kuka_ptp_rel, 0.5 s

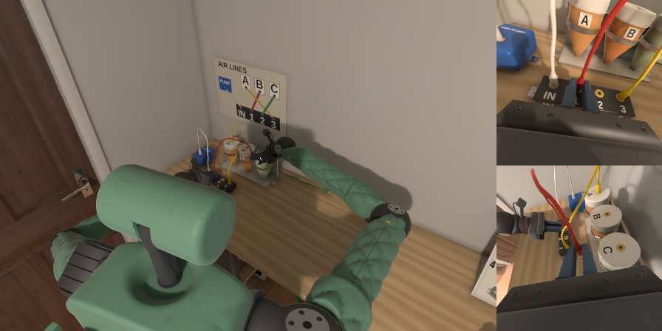R joints 75 18 -80 79 -89 39 -21, 917 208 190, 24 78 -58, 96 -29 0, 12. L joints 27 54 -37 97 -143 25 23, 901 420 51, 88 -26 -40, -29 -96 0, 12. Torso joints 717. Base. Camera -198 -292 1094, 71 34 -61, 38 -92 -6

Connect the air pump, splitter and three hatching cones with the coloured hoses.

R: PTP_REL {A1 0.03, A2 0.06, A3 -0.02, A4 0.12, A5 -0.07, A6 -0.03, A7 0.10}
R: GRIP(0.3)
L: PTP_REL {A1 -0.15, A2 0.12, A3 0.51, A4 0.39, A5 -0.14, A6 0.32, A7 -0.07}
L: GRIP(0.2)
